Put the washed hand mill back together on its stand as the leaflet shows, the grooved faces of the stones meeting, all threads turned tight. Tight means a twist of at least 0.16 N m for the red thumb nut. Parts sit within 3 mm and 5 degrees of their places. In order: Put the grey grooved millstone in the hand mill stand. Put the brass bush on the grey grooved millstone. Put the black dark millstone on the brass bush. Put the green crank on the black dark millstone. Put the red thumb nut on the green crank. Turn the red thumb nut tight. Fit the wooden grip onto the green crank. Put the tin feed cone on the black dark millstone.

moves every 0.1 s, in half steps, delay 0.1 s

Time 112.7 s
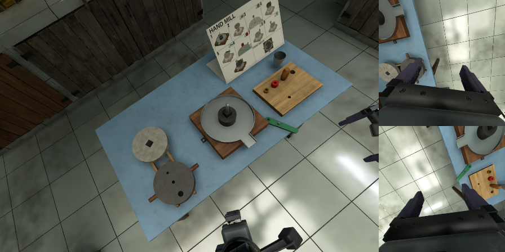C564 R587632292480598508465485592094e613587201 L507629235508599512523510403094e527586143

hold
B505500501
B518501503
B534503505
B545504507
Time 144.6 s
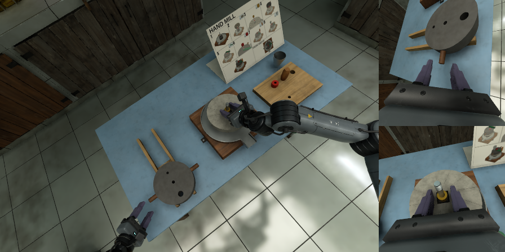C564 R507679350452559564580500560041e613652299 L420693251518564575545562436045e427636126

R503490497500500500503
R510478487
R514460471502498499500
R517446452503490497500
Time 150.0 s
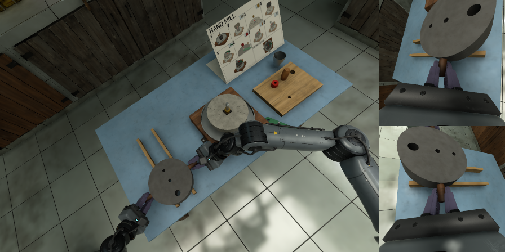C564 R467680292426565485448457574018e591649297 L423680262518564574545562436017e428628136

R515392522 L513392523
R528400538 L525398540
R539414555 L537412554
R553434567501502504500 L549434569501502502500
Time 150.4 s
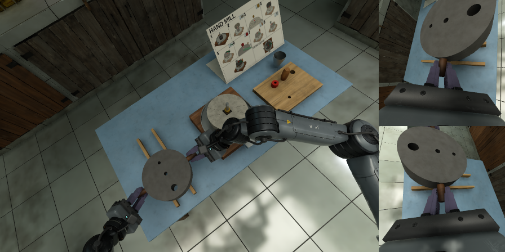C564 R472659297426565485448457574018e593638296 L428659267518564574545562435018e432618142

R562454574 L557454576
R565474577501502502500 L562474581
R566484579 L563484582503502501500
R567490581501502502500 L561490583
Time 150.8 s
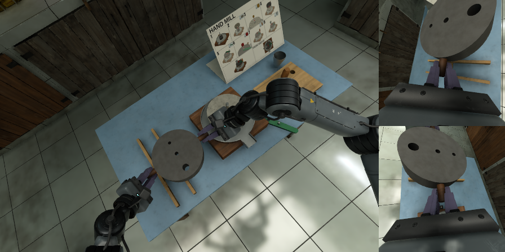C564 R486652313425565486449457574018e603635297 L442652284519565574544562435018e436613158

R567492581 L561490583503504501500
R567494581499502503500 L563490582
R567494581e530476494 L563490582e542490582
R567494581500504500500e529464491 L563490582e547492580
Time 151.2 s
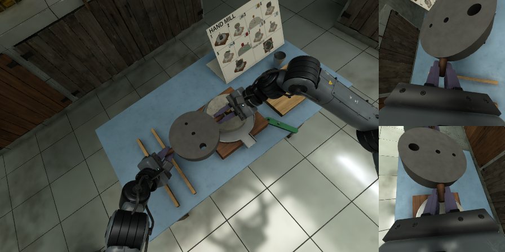C564 R501652330424564487450457575018e610632296 L456652301519565574543562434017e444612176

R567492581e522460489 L563490582502504499500e551498579
R565492582e508462488 L561490583e557502578
R566492584e497462488 L562490585e564506578
R565494582501502502500e488464487 L561490583503502501500e569512576
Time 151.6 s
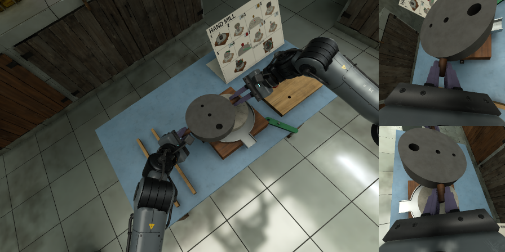C564 R516652347424564488451457576018e611623294 L471652319521565573543562434017e457612194

R561494577e483472490 L559490578503504501500e571514571
R551502562502502499500e487486494 L547500563e559518556
R535510544e496500501 L533508545e539520538
R516522524 L513518523e514518518
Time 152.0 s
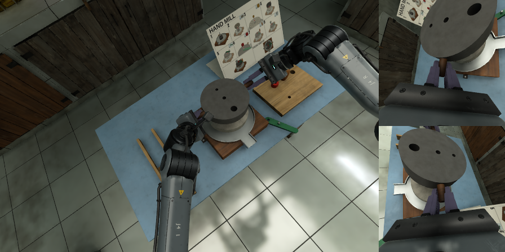C564 R529653361424564489452457577018e608620293 L483654334521565573542562433017e470617207

R502524510 L499520509e498510505
R497514503 L494510502e493504499
Le497498499
hold
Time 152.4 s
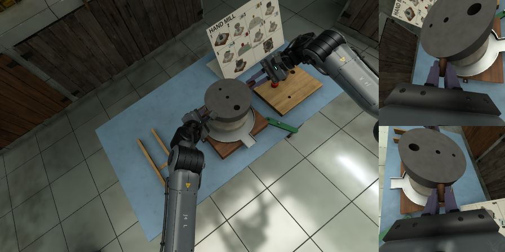C564 R530658363424564489453457577018e609622294 L484659335521565573541562433017e470618208

hold
hold
L497492503502502499500
hold
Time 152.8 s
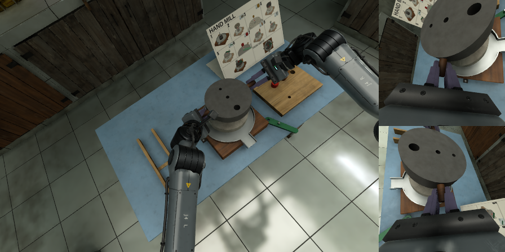C564 R530658363424564489453457577018e609622293 L485658336521565573541562433017e470618208

hold
R500492506
hold
L497488503
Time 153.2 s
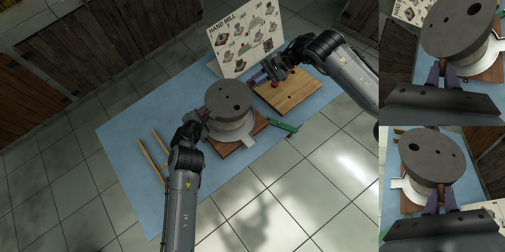C564 R530658363424564489453457577018e609622293 L485658336521565573541562433017e470618208

L496486506
hold
L498490505504502499500
L500490504
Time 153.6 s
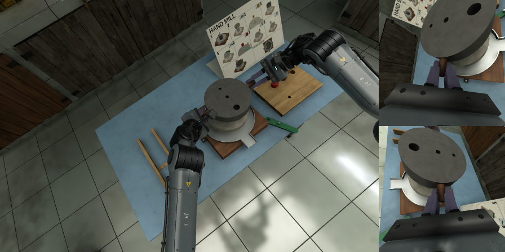C564 R530658363424564490453457577018e609622294 L484658336522565573541562433017e471618208

hold
R499494503 L497492503
R500504504504498500500 L498500505504500499500
R500514504505498502500 L500510504504500500500
R501518504 L500516504504500500500
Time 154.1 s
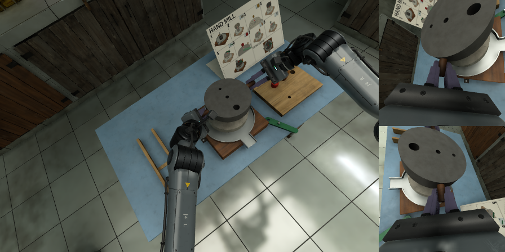C564 R530659363424564491453456577018e612624294 L484659336521564574540563434017e470619208

R501516504503498501500 L500516504
R500516504 L498514505504500499500
R500516504 L498512505
R499520503 L498518505
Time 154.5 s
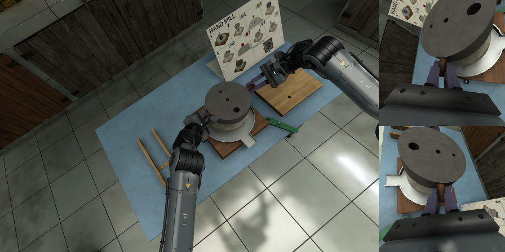C564 R530665363423564491454455576018e614626295 L484665336521563575540564434017e468622208

R501526502 L499524503
R501530502 L499528503
R499530503 L497528503
R500528504 L498524505
